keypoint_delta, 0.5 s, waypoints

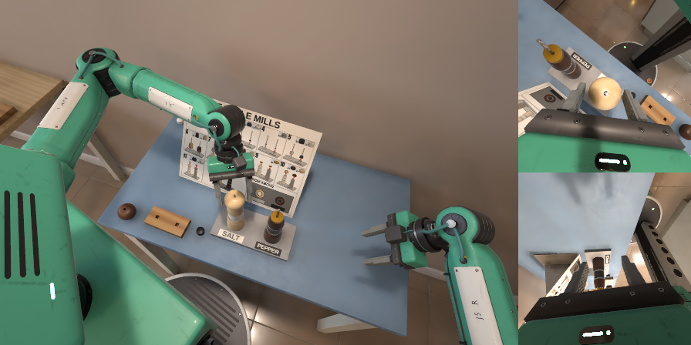R 292 624 193, -50 86 7, -15 0 -99, 60. L -38 629 319, 9 86 -50, -98 0 -18, 67. Base. Camera 806, 4 84 54, 100 -4 0

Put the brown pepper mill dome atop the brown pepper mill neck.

R500500500500500500500500500 L484490547489500499508500498 B500500500
